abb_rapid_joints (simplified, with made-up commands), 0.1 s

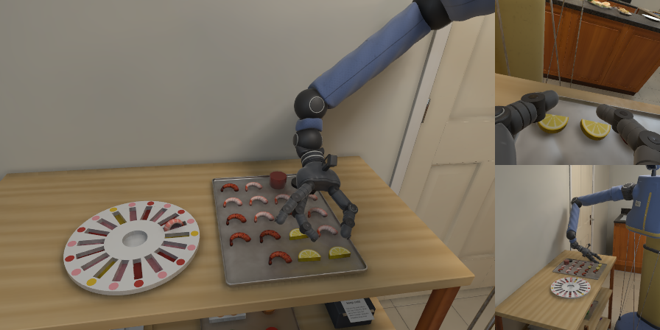R joints 63 62 -106 106 -48 43 86, 419 -227 78, -50 76 -41, 78 60 17, 94, tips 0 -36 175, 15 125 156, -15 36 178. Torso joints 937. Base. Camera 343 381 567, 37 -79 -49, -89 -45 3
MoveAbsJ [63.3,62.5,-105.8,106.1,-47.7,43.3,86.1], v10, fine, tool0;
g_MoveTo 94.0;
Set_thumb [0.0,-35.9,175.3];
Set_index [15.2,124.7,156.4];
Set_middle [-15.2,36.5,177.7];
Set_torso [936.7];
Set_base [0.0,0.0,0.0];

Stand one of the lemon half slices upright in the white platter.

MoveAbsJ [62.5,62.1,-107.5,104.7,-49.2,43.0,81.8], v300, fine, tool0;
g_MoveTo 93.6;
Set_middle [-15.2,36.4,177.7];
